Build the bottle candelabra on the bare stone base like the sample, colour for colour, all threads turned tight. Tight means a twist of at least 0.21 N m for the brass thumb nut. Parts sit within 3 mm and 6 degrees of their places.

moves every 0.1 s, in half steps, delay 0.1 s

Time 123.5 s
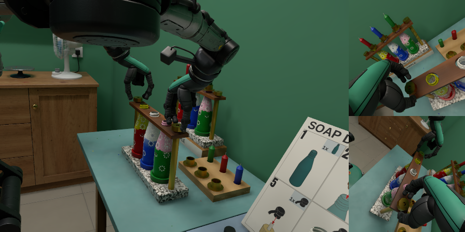C518 R509558409501600499436501577039t515519624i524574626m506573625r490540566l478539559e487498321 L475559467501600499428500431039t515480624i524427625m507426625r490460566l479461559e390491501

R500500500499388502500e511510611 L500500500500388502500e599486451
R500500500498390500500 L500500498500388502500
R500498500498390500500 L498498499500388502500e583496444
R500500498496388501500e487502604 L497502497499388502500e573480439
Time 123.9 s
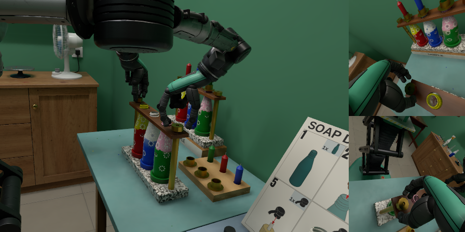C518 R508559409500600500400500509039t515519624i524574626m506573625r490540566l478539559e488500343 L475559467501600499499499400039t515480624i524427625m507426625r490460566l479461559e408491491

R502498500496388499500 L500500498500388502500e563456431
R502496500498410499500 L500494500500408502500e546462443
R500500498498450499500 L500496498500450500500
hold
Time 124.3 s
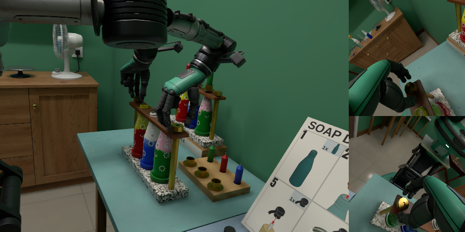C518 R508558409499600500413499450039t515519624i524574626m506573625r490540566l478539559e486499356 L475559466500600500557500418039t515480624i524427625m507426625r490460566l479461559e417485481

hold
hold
R502506500500504498500t500505500i500493499m500496500 L500506502500504502500t500496500i499504500m500505500
R501510498501508498500t500510500m500490500 L498510500500508502500t500490500i499510500m500510500
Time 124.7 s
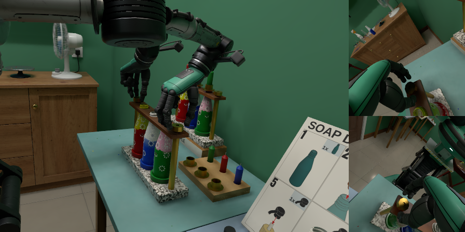C518 R508559409500600499414500450037t515520624i524573626m506573625r490540566l478539559e486499356 L475559466500600500556500417037t515479624i524427625m507427625r490460566l479461559e418485481

R500508498501516498500t500510500m500494500 L498508500500516500500t500496500i499501500m500502500
R500502500500524500500t500504500i500496500m500496500 L498502500500524500500t499500500i500501500m500501500
R500500500500534500500t500498500i500496500m500501500 L498500500500534500500t500502500i500504500m500503500
R500500500500544500500t501503499i499500500m500499500 L498500500500544500500t500495499i500504499m500504499
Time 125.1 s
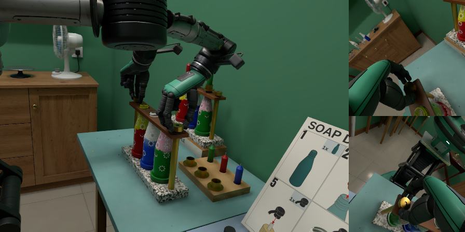C518 R508560409501600499406500465025t514526624i524566625m506567625r490540566l478539559e486500353 L475561467500600500542500409029t515476624i523432625m507432625r490460566l479461559e416484482

R500500498501566498500t502510497i499498499m500496498r500500498l501500499e511500446 L500498500500566500500t501487497i500506499m500506498r500500497l500500498e468478522
R500500498501590498500t502513497i499497499m500494498r500500497l501500497 L500498500500590500500t501482495i499506498m499507497l501500497
R498498499502604500500t501510498m500495499e510496401 L498498500500604500500t501483496e436476543
R498498500504608499500t501509498i500496499m500494498r500500497 L499498502500608500500i499507498r500500497l501499497
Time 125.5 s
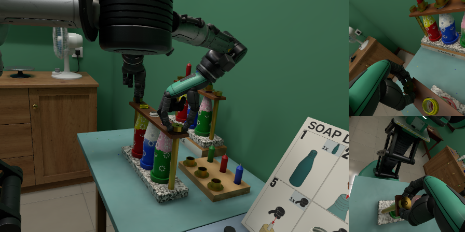C518 R509560409502600499401502513022t515529624i523566625m506567625r490540563l479539557e488501344 L475561466500600500494500400022t516473624i523435625m506436624r490460563l479461557e410481486

R499498502504608499500t501511498i500495499m500493498r500500497l501500498e495488390 L500498502500608500500t500485496m500506498e421492546
R499498502502608500500t501513496m500493497l501501498 L500498502500608500500r500500497l500500498
R499498502502608500500t501512497i499496499m500494498r500500497l500500498 L500498500500608500500r500499497l500500498e406530552
R499498502502606500500t500510497i499497499l500500498 L500498502500606500500
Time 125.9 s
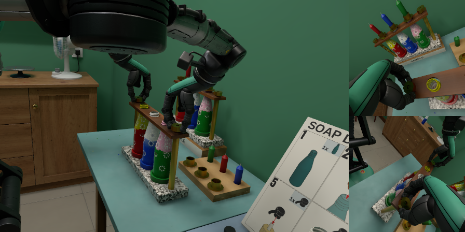C518 R509560409501600499438502579022t515529624i524565625m507566625r490540560l479540555e488499323 L475561467499600500426499433022t516472624i523435625m506436624r490460560l479460554e394480496

R499498502504598499500t500511497r500501497l500500498e478466435 L500498502500598500500i499508498r500499497l500499498
R500498502504592499500t501513497i499496499m499494498l500501498 L500498500498592500500
R500498502502584500500t502515496m499493498e480442478 L500500500498584500500e464508511
R500498502502578500500t502516496i499495499r499501499l500501499 L500498502498576499500t499486496r500499499l500499499
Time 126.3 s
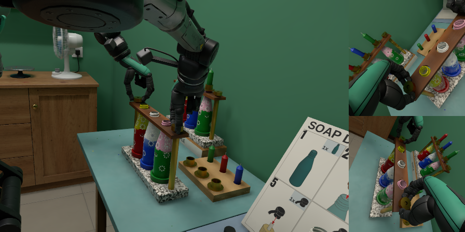C518 R509560409501600499502501600022t514528624i524565625m506566625r491541557l479540552e483492309 L475561467498600501400498495022t516472624i523435625m506436624r490459557l478460552e380485503

R500498502500572498500t501517495i499494498m500491497r499501499l500501499e492464502 L502498501498570499500
R500500502500572498500e500502502 L502498500498570499500
R502498501500574498500e509532502 L502498500500574500500r500499499l500499499
R502498501501578498500 L502498500500576500500
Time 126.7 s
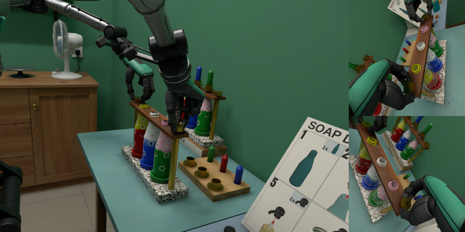C518 R508560409501600499557500582021t513529624i523564624m506566625r490542557l478541551e482488308 L475561467499600500414499551022t515472624i523435625m506436624r490458557l478458551e378490504

R504498501501586498500 L502498500500584500500t500487497i499507498m500505498
R504498501501598498500 L500498500500596500500t500485496i499508498m500506498
R504498501500606498500 L500498500500606500500
R504498499500608498500t503516496i499495499r500501499 L500498500500610500500e587520470
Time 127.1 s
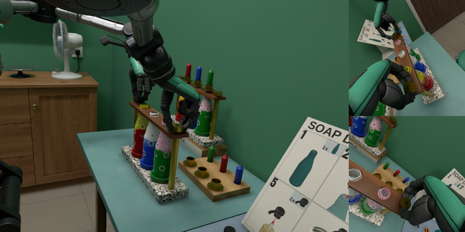C518 R508560409501600500595499530021t513529624i523564624m507566625r490542556l478541551e485488318 L475560467500600500464500593022t515472624i523435625m506436625r490457556l478458551e389498503

R504496499500610498500e515496601 L500498498500608502500t500486496
R503496497500610498500e507492603 L500498498500608502500
R503498497500610498500 L500498498500608502500t499488497i499507498m500505498
R501498498500608498500e497512589 L500498498502608501500t500487497i499508498m500506498
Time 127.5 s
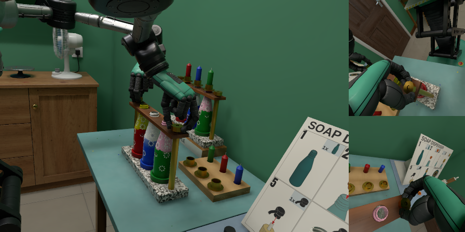C518 R508560409501600501593499464022t514528624i523564625m507565625r490543556l478542551e487488333 L475561467500600499530501595022t515472624i523435625m506436625r490457556l478458551e403500496

R501498496498608500500e491500587 L500498498502608501500t500486496e570496440
R501498496498608500500t503516495i500497499m499493497e482482585 L500498498502608501500t500483495i499509497m500508497
R499498496500584500500e482482560 L500496500502582501500
R499498496500542500500t503515496i500498499 L498498500504540501500
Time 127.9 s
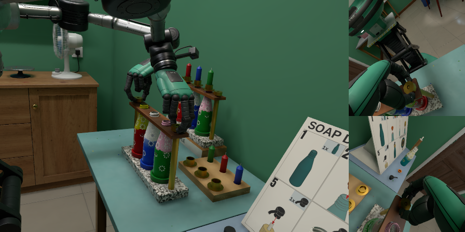C518 R508560409502600500539499408021t514528624i524564625m506565625r490543556l478542551e484486353 L475561466499600498590501544021t515472624i523436625m506437625r490457556l478458551e419499482

Rt503515496i500497499 L498498500504510499500
Rt503517495i499496499m500492496 Lt500488498i499506499m500504499
Rm500492497
Lt500488497
Lt500489497
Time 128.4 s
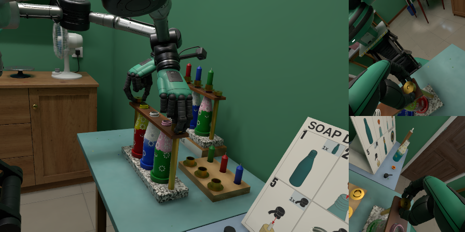C518 R508560409502600500534500406021t514528624i523564624m506565625r490543556l478542551e484486354 L475561466500600500591500540022t515473625i523435625m506436625r490457556l478458551e419499482

Lt500491498i500505499m500504499
L498498500t500493498m500503499
Ll501501501
Lr500500501
hold
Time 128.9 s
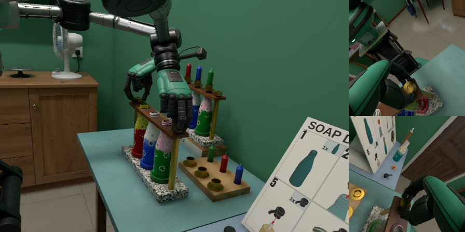C518 R508560409502600500534500406021t514528624i523564624m506565625r490543556l478542551e484486354 L475561466500600500591500540023t514473624i524436626m506436625r490457556l478458551e419499482

R500500498500500500500 Lt501491498
Lr500500499
R500498498 Li499505498
Lt502491498
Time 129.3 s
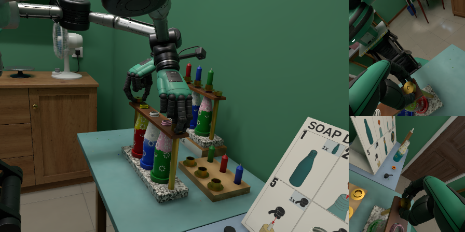C518 R508560409503600501535500406021t514528624i523564625m506565625r490543556l478542551e484486354 L475561466500600500591500540023t514474624i524436625m506436625r490458556l478459551e419499482

Rt502514496i500497499m500493497 Lt501492499i499504499
R500498498499498502500t501505499i500499500m500497499 L500498500500498500500t500497500i500501500m500501500
R500498498499494502500t500499500i500501500m500501500 L500498500500492500500t500501500i500499500m500499500
R500496498499486502500t500499500 L500496500500484500500i500499500m500499500
R500494498499474502500t500499500i500502500m500502500 L500494500500474500500t500502500i500498500m500498500
R500494498499444502500t500499500i500503500m500503500 L498494500500444500500t500502500i500498500m500498500
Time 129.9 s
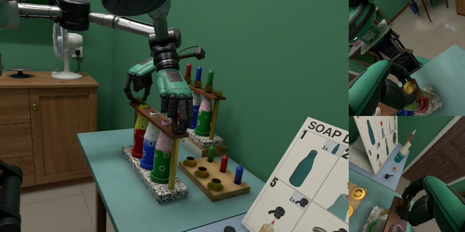C518 R509560409502600500541499409025t514525624i523565625m506566625r490543556l478542551e484485353 L475560466499600500588501548026t514475625i524434625m506435626r490458556l478459551e418499483

R498496499499412502500t500496500i500506500m500506500r500500501l500500501e502470448 L498496500500412498500t500505500i500494500m500494500r500500501l500500501e452502547
R498496499499394502500t500494499i500506500m500506500r500500503 L500496500500394498500t501505500i500492500m500492500r500500503
R498496499499390502500i500505500m500505500r500499503l501498505e501474419 L500494500500390498500i500494500m500494500r500501503l500502505e418490559
R498496499499390502500t501498500i500503501r500498507l500499503 L500496500500388498500r500502507l500501503
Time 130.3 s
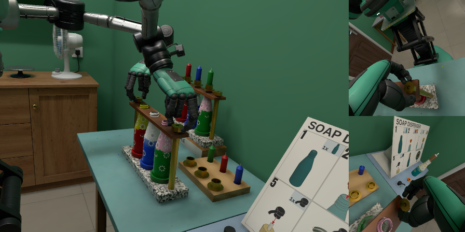C518 R509559409501600500587499451036t514520624i523571625m506572625r490542558l478541552e485480339 L475559467499600500544500590037t514480625i524428626m506428626r490458558l478459552e406499494

R498498500499390502500i500502501r500499504l501497504e495492404 L500496500500388498500
R498500500500390502500r500500504l501498503 L500500500498388499500l500500502e404490544
R500500500500392502500r500500502l501499503 L500498500500390498500r500500502
R500498500500398502500r500500502e490536408 L498498499499396496500r500500502e417472523
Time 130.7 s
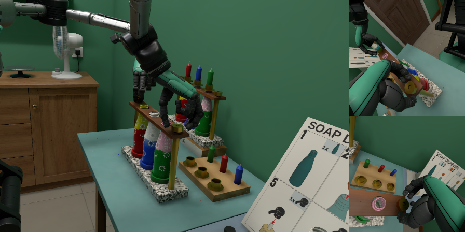C518 R509558409501600499596500528040t515519624i524573626m506574625r490541563l479538557e483480319 L475559467499600500466499594040t515481625i524426625m506426626r490460564l478460556e387497503

R500500500500404502500r500500502 L500498498499402496500t500499500l501500502
R500500500500412502500r500500502l500500501 L500498498500410498500e457452500
R502502500500420502500r500499501 L500500498500420498500
R504500499500426502500 L500498500500428498500l500500501
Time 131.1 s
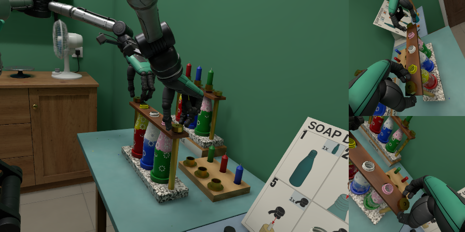C518 R508558409501600499557500582039t515519624i524573626m506574625r490541566l479539559e481486308 L475559467499600501414499552039t515480625i524426625m506426626r490460566l479460558e377488504

R502498501503428503500e501510494 L498500500498428500500e493486498
R502498501502428501500l500501501 L498500500500428500500e497516505
R500500500500426500500 L500500500500426498500e508536506
R500500498498420500500 L502498501501418498500e524538504
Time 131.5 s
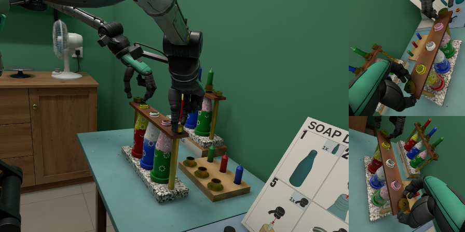C518 R509558409501600500516500599039t515519624i524573626m506574625r490540566l479539559e482488308 L475559467499600500400499510039t515480625i524426625m506426626r490460566l479460559e376487504

R500500500499408502500 L500500502500406500500
R502498500500398502500 L502498501500398500500
R500500500500390502500e522526581 L502498500502392500500
R500500500500388500500 L500500498502390500500
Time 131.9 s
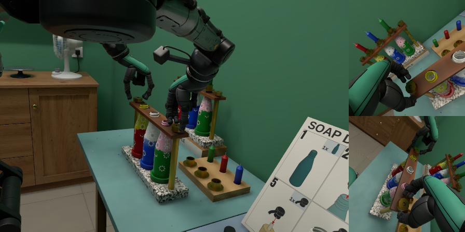C518 R509558409501600500446501584039t515519624i524573626m506574625r490540566l478539560e487498320 L475559467500600499420499440039t515480625i524426625m506426626r490460566l479460559e389491501

R500498502498388500500 L498500499502388500500e599488451
R500502500498390500500 L498500500500388500500
R500500500498390500500e496502610 L500498500500388502500e584500446
R500500500496388499500 L498502499499388502500e577480438
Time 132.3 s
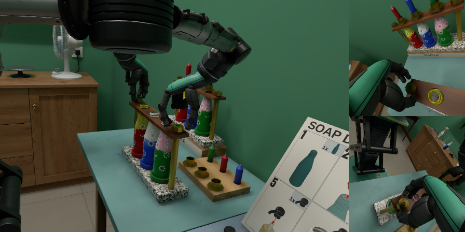C518 R508559409500600501402500521039t515519624i524573626m506574625r490540566l478539560e488500342 L475559467501600500487500401039t515480625i524426625m506426626r490460566l479460559e407491492

R502498500495388497500 L499500496500390502500e567458430
R501498498496406499500 L500496498500406500500e550466442
R501498498498446499500 L500494498500446500500
hold
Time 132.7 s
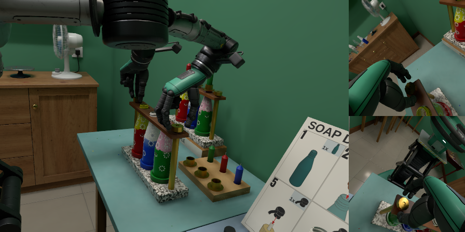C518 R508559409500600500412500452039t515519624i524573626m506574625r490540566l478539560e486499355 L475559467500600500555500416039t515480625i524426625m506426626r490460566l479460559e417485481

hold
L500500500500500500500
hold
hold
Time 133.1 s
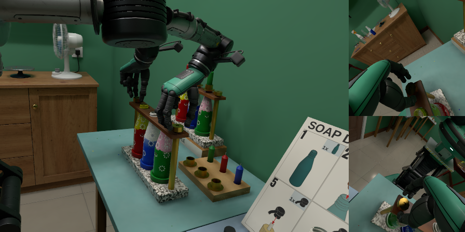C518 R508559409501600500414501449039t515519624i524573626m506574625r490540566l478539560e486499355 L475559467500600500557500418039t515480625i524426625m506426626r490460566l479460559e417485481

hold
R500504498500504500500t500502500i500498500m500498500 L500506498500504500500t500497500i500502500m500502500
R499508496500508502500t500508500i500492500m500493500 L499512496500508500500t500492500i500508500m500508500
R500508498500516502500t500512500i500487500m500488500 L499510496500516500500t500487500i500512500m500513500
R500502500500524500500t500512500i500487500m500488500 L498502499500524500500t500488500i500513500m500513500
